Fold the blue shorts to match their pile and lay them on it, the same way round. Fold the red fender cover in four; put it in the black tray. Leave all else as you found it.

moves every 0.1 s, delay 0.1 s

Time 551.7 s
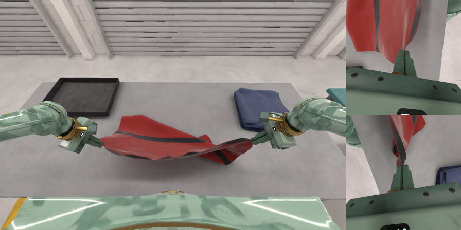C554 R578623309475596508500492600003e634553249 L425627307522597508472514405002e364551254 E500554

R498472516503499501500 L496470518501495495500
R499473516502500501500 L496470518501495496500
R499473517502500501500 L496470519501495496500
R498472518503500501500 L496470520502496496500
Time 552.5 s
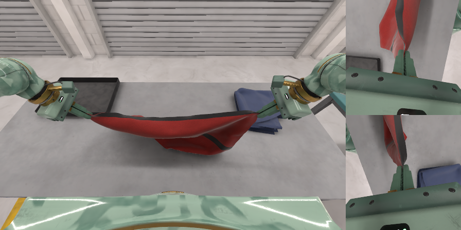C554 R576598324472595517499483598003e633552256 L421600323532593516485522404002e363545255 E500554

R498473520505500501500 L498470520504498498500
R498473521505499502500 L499470521504498498500
R499472522505500502500 L499470521504498498500
R499472521505500501500 L499471521504498498500
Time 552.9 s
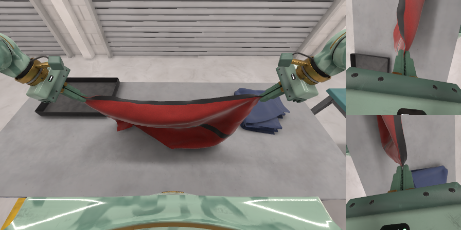C554 R575586333470593523499476597003e631553262 L420587332535591522489528405002e364543258 E500554

R499473522505500501500 L498472521504498497500
R499473523505500501500 L498472522505499497500
R499474523505500501500 L499472523505499498500e505492513
R499474523506500501500 L499472524505498498500
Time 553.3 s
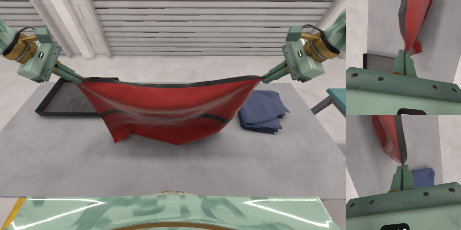C554 R575574343468590529500469595003e628552270 L420575342538588529492534406002e366542264 E500554

R500473524506500501500 L499472524505498498500
R500471525506500500500 L499472525505499499500
R499471526506500500500 L499471526506500499500
R499471527506500500500 L499471527506500499500
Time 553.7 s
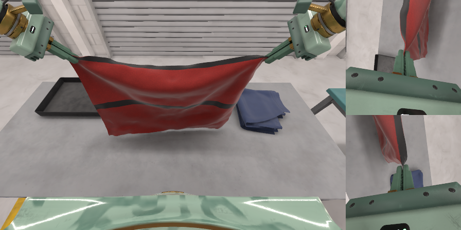C554 R575563353467587536500462592003e623550278 L419563353540585535495540409002e369538271 E500554

R500472527507500501500 L500472527506499499500
R501475528507500501500 L500475528506499499500
R501479529506500500500 L500479529506499499500
R500485530506500500500 L500485530506499499500
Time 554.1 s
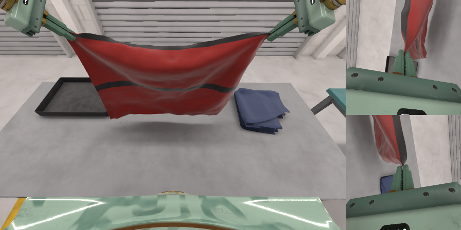C554 R575551366466583543500454589003e617546287 L419551365541581542496548412002e375535279 E500554

R499491531507500500500 L499491532507499499500
R500494533508500500500 L499494533507499499500
R500496534508501500500 L500496533508500500500
R500497533508501500500 L500497533508500500500
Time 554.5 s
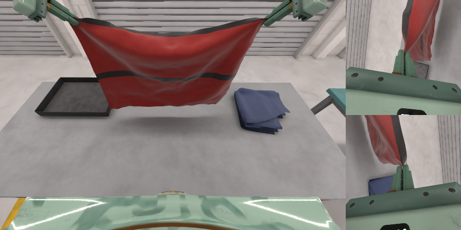C554 R574546380465579550499446584003e609544295 L419546379542576549497555417002e382535288 E500554

R500498530507500500500 L500499530507499500500
R500498523506500500500 L500499524505499500500
R501499516505501500500 L500498517504499501500
R501499508 L500498508
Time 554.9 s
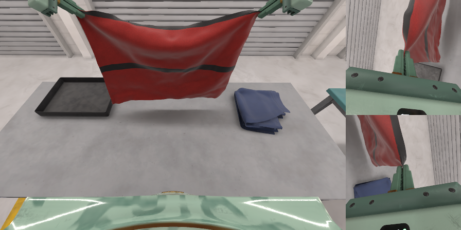C554 R574546392465574557499439579003e601543300 L419546392543572555497562422002e389535295 E500554

hold
L500499499501500500500
hold
L500500499
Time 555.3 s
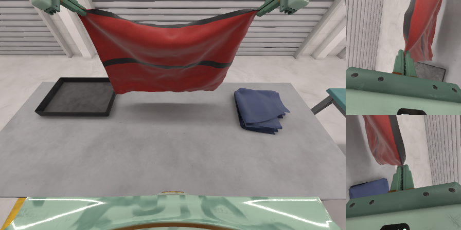C554 R574545395466573559500437578003e600543301 L419545394542571557497564423002e391534296 E500554

hold
R501499499
hold
hold
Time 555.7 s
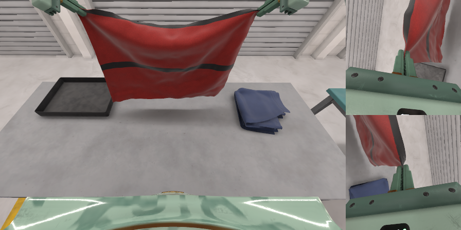C554 R574546395466573559500437578003e600543301 L419546394542571557497564423002e391535296 E500554

hold
hold
hold
hold
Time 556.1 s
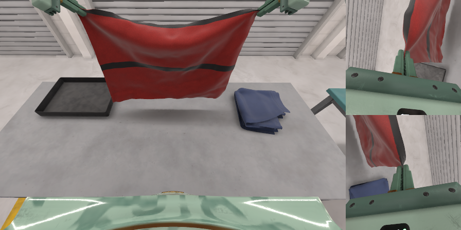C554 R574546395466573559500437578003e600543301 L419546394542571557497564423002e391535296 E500554

hold
hold
hold
hold
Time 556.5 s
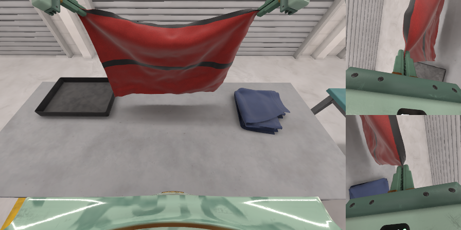C554 R574546395466573559500437578003e600543301 L419546394542571557497564423002e391535296 E500554

hold
hold
hold
hold
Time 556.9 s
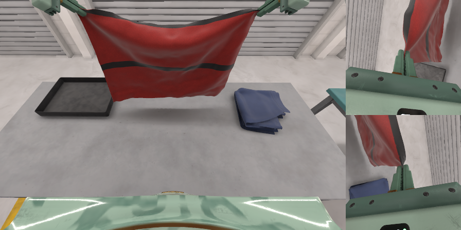C554 R574546395466573559500437578003e600543301 L419546394542571557497564423002e391535296 E500554

hold
hold
hold
hold
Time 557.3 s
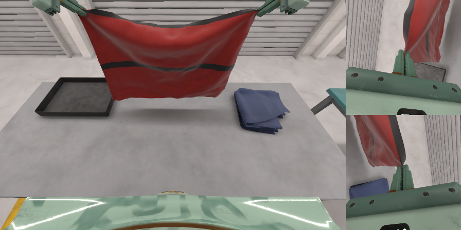C554 R574546395466573559500437578003e600543301 L419546394542571557497564423002e391535296 E500554

hold
hold
hold
hold
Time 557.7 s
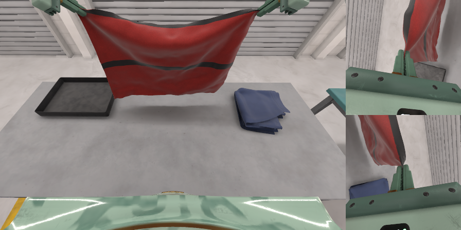C554 R574546395466573559500437578003e600543301 L419546394542571557497564423002e391535296 E500554

hold
hold
hold
hold
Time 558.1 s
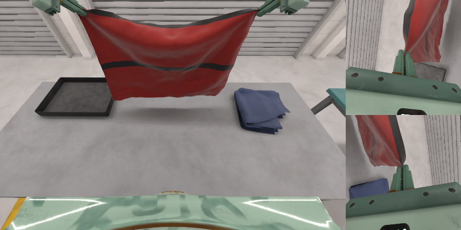C554 R574546395466573559500437578003e600543301 L419546394542571557497564423002e391535296 E500554

hold
hold
hold
hold
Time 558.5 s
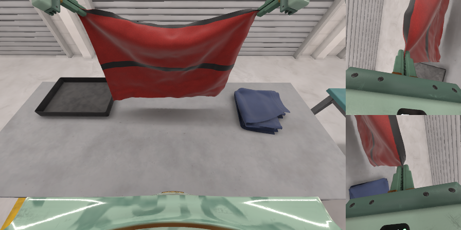C554 R574546395466573559500437578003e600543301 L419546394542571557497564423002e391535296 E500554

hold
hold
hold
hold
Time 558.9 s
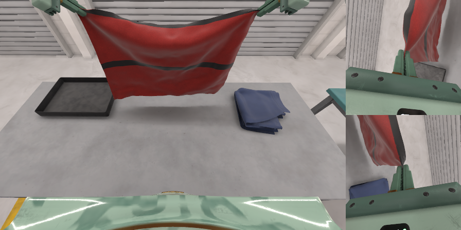C554 R574546395466573559500437578003e600543301 L419546394542571557497564423002e391535296 E500554

hold
hold
hold
hold
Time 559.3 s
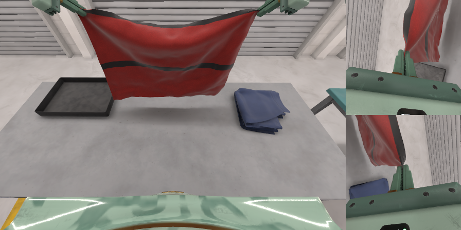C554 R574546395466573559500437578003e600543301 L419546394542571557497564423002e391535296 E500554

hold
hold
R502504501 L498505500
R503511502499500500500 L496511501499500500500
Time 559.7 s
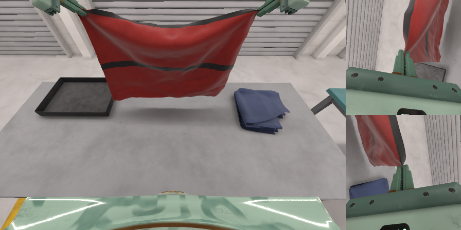C554 R574546395466573559500437578003e600543301 L419546394542571557497564423002e391535296 E500554

R503517503 L495516502
R504520502498500500500 L496519502498500500500
R505520499498500500500 L496520500498500500500
R504517496497500500500 L498518497498500500500
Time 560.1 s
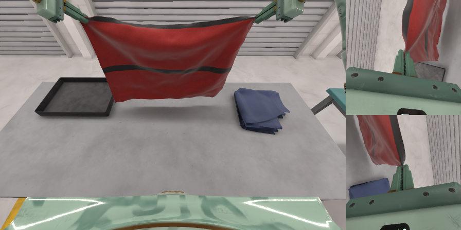C554 R576553396465574557500439579003e600546301 L417553395542572556497562422002e391537296 E500554

R502515490497500500500 L499516491497500500500
R501514484496500500500 L500514485496500500500e489505491
R500514479496500500500 L500513479496500500500e484504487
R500512477496500500500 L499512476496500500500e483505486
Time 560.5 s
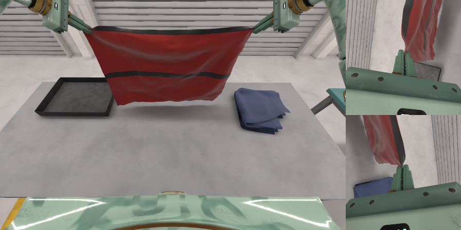C554 R577560392466577554500443582003e602550298 L417560392542574552497559419002e389541294 E500554

R499512476496499500500 L499512476495500500500e485505486
R499511477495499500500 L500511477495500500500e487504487
R500510479495500500500 L500510478496501500500e487503486
R501509479495500500500 L499509478496501500500
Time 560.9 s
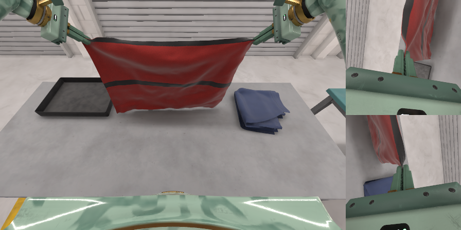C554 R577566383466580549499448585003e609554293 L417566382542577548498553415002e382543288 E500554

R500509478495500501500 L499509478495500500500
R500508477496500501500 L500508478495500500500
R501508477496499500500 L500508477495500500500
R501507477495499500500 L500508477495500500500
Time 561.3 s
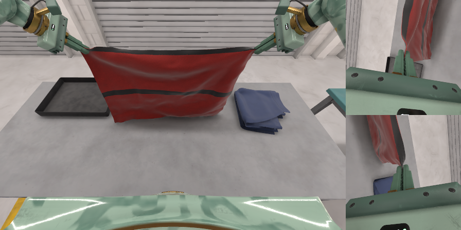C554 R577570374466583544500453588003e614556287 L417570373542580542497548412002e377544282 E500554

R500508478495500500500 L499508478496500500500
R500508478495500500500 L499508478496500500500
R500508478495500500500 L500508477495500500500
R501508478495500500500 L500508478495500500500
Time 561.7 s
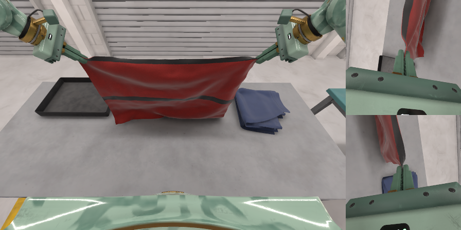C554 R577574364466586538499459591003e619557282 L416574363542583538497542409002e372545276 E500554

R501509478495500500500 L499509478495500500500
R500509478496500501500 L499509478495500500500
R500509478496500500500 L500509478495501500500
R500509478495500500500 L500509478496501500500
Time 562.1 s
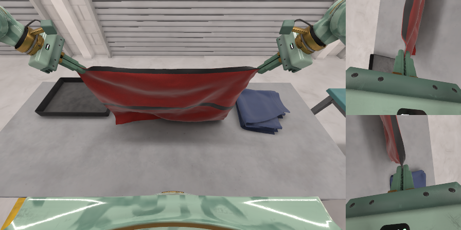C554 R577578355466588533500465594003e623556276 L417578354542585532498536407002e369545270 E500554

R501509478495500500500 L500509478496500500500
R501509478495500500500 L499509478495500500500
R500508478495500500500 L499509479495500500500
R500509479496499500500 L500509479495500500500
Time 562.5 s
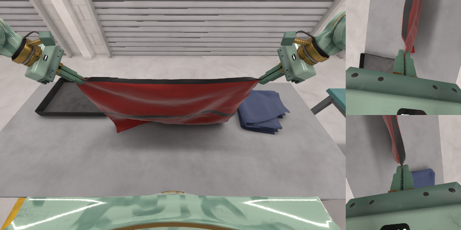C554 R577582345466590527500472596003e627555270 L417582344542587526497530405002e366544264 E500554

R500509479496499501500 L500509478496500500500
R501509479495500501500 L499509479496500500500
R501508480496500500500 L500508480496500500500
R500507482496500500500 L500508482496500500500
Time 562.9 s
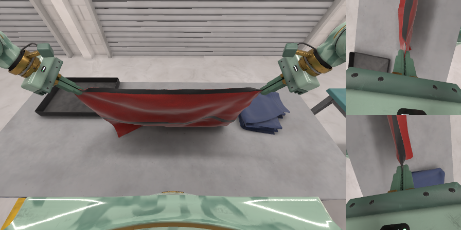C554 R577586336465592521499478598003e630554264 L417586335542588521498524403002e364544258 E500554

R500506486 L499506486497500500500
R500504490498500500500 L499504491497500500500
L500502495
R501500498499500500500
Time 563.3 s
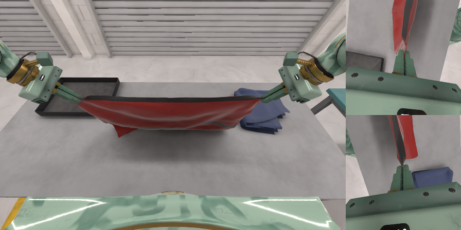C554 R577589330466592517499482598003e632553260 L417589329542589517498519402002e363543255 E500554

R501500500
hold
hold
hold
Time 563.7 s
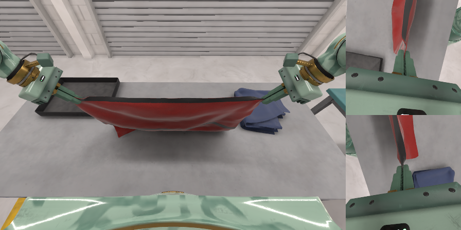C554 R577589330466592516499483598003e632553260 L417589329542589516498519402002e363543255 E500554

hold
hold
hold
hold
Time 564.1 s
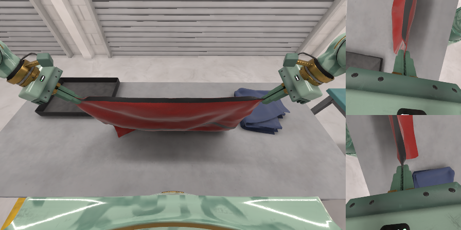C554 R577589330466592516499482598003e632553260 L417589329542589516498519402002e363543255 E500554

hold
hold
hold
R500492499 L500492499501500500500
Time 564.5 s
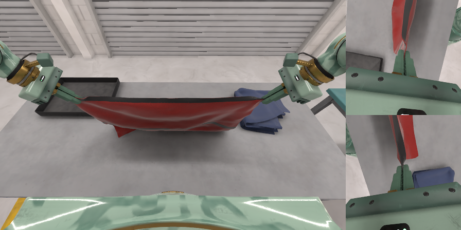C554 R577589330466592516499482598003e632553260 L417589329542589516498519402002e363543255 E500554

R500484499501500500500 L500484499
R500477498502500500500 L499477498502500500500
R500473498502500500500 L500472498502501500500
R500470498502500500500 L500470498502501501500
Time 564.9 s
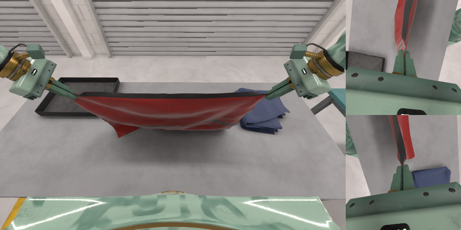C554 R577582329466592518500480598003e632551260 L416582329542589518498521402002e363542254 E500554

R500469499502500500500 L501470499502500501500
R500470499502500500500 L501470499502500500500
R500470499503500500500 L500470498502500500500
R499472498 L499472498502500500500
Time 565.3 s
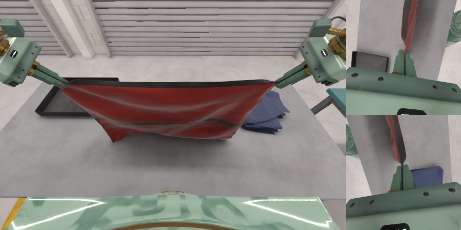C554 R577569329466592521500477597003e632547261 L417569328542588521497524403002e363540254 E500554

R499475498502500500500 L500475499502500500500
R500481499 L500481500502500500500
R500487500 L500487499
R500493500 L500493499
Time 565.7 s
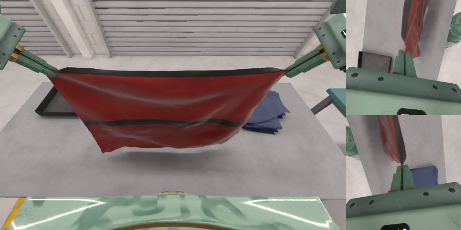C554 R577559329466591524500475597003e632544263 L417559328542588524497527404002e363538255 E500554

hold
hold
L500499499
hold
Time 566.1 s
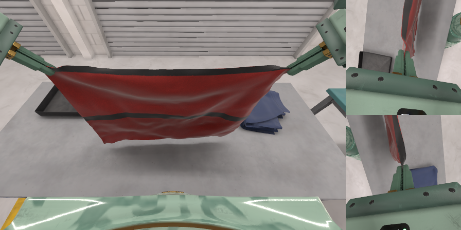C554 R577558329466591524500475597003e631543264 L417558328542588524497527404002e363537256 E500554

B498500500
B491500500
B481500500
B469500500
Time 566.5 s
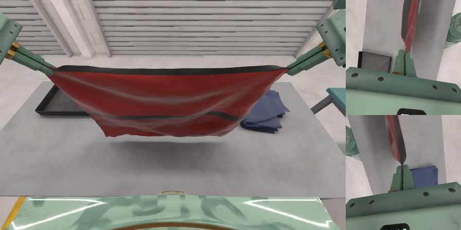C554 R577558328466591523499475597003e631543264 L417558327542588523497527404002e363537255 E500554

B459501501
R500498496501500500500 B451501501
B445501501
B439500500
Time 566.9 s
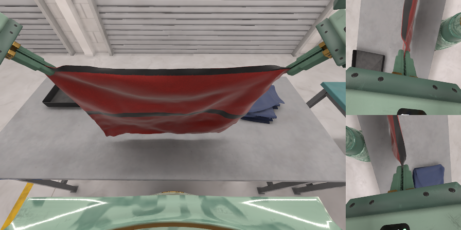C554 R577558329466591524499474597003e631543267 L417558328542588524497527404002e363537259 E500554

R501499498 B435500500
B434501501
B434501501
B436501501
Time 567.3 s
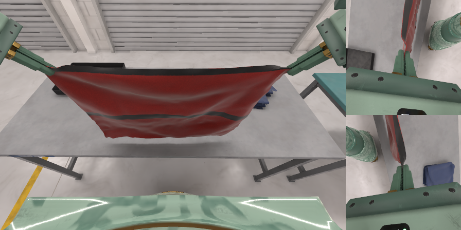C554 R577558329466591524499474597003e631543268 L417558328542588524497527404002e363537260 E500554

B440501501
B446501501
B454500500
B462500500
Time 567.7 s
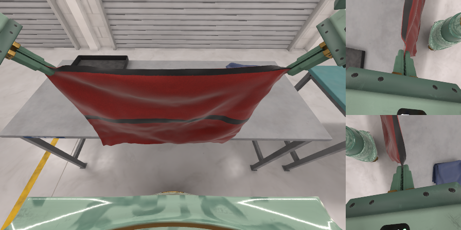C554 R577558329466591524499474597003e631543267 L417558328542588524497528404002e363537259 E500554

B471500500
B482500500
hold
hold
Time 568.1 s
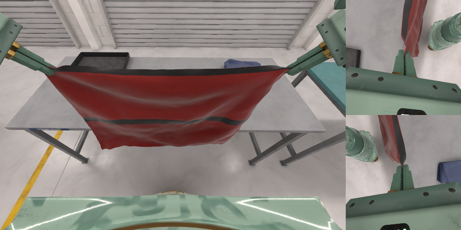C554 R577558329466591524499474597003e632543265 L417558328542588524497528404002e363537257 E500554

hold
hold
hold
hold
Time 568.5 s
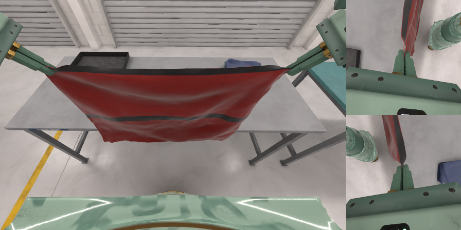C554 R577558329466591524499474597003e631543264 L417558328542588523497527404002e363537255 E500554

hold
hold
hold
hold
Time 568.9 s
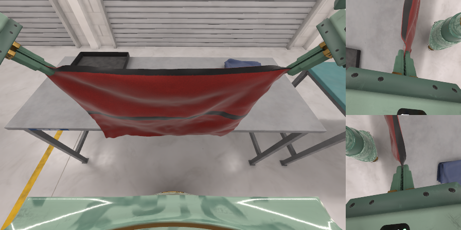C554 R577558329466591524499474597003e631543264 L417558328542588524497527404002e363537255 E500554

hold
hold
hold
hold
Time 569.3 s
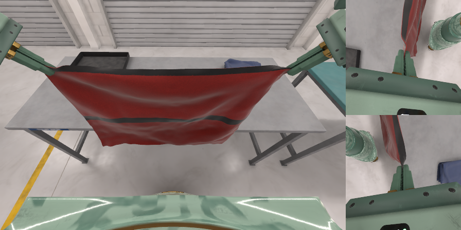C554 R577558329466591524499474597003e631543264 L417558328542588524497527404002e363537256 E500554

hold
hold
hold
hold
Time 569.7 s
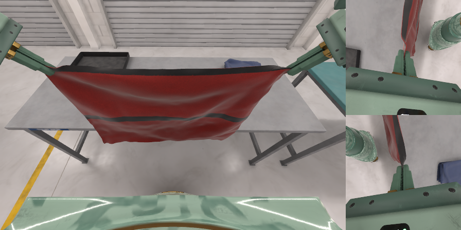C554 R577558329466591524499474597003e631543264 L417558328542588524497527404002e363537256 E500554

hold
hold
hold
hold
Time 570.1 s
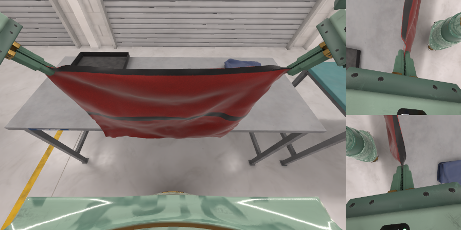C554 R577558329466591524499474597003e631543264 L417558328542588524497527404002e363537256 E500554

hold
hold
hold
hold
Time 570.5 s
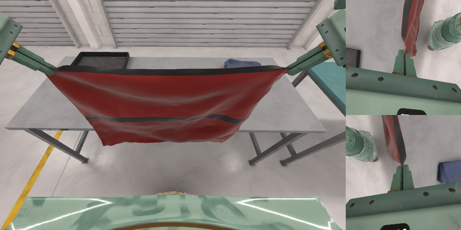C554 R577558329466591524499474597003e631543264 L417558328542588524497527404002e363537256 E500554

hold
hold
hold
hold
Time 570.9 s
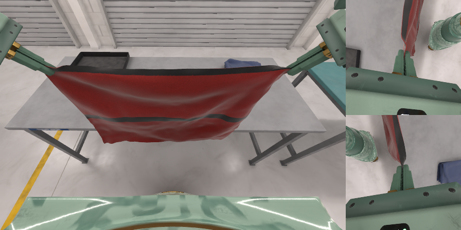C554 R577558329466591524499474597003e631543264 L417558328542588524497527404002e363537256 E500554

hold
hold
hold
hold
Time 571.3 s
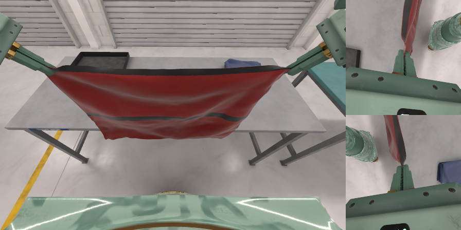C554 R577558329466591524499474597003e631543264 L417558328542588524497527404002e363537256 E500554

hold
hold
hold
hold
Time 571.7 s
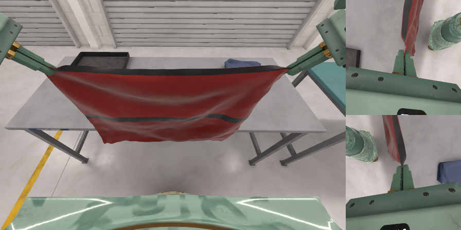C554 R577558329466591524499474597003e631543264 L417558328542588524497527404002e363537256 E500554

hold
R500507499499500500500 L500507499499500500500
R501515499498500500500 L500515499498500500500
R502522499498500500500 L501523499497500500500
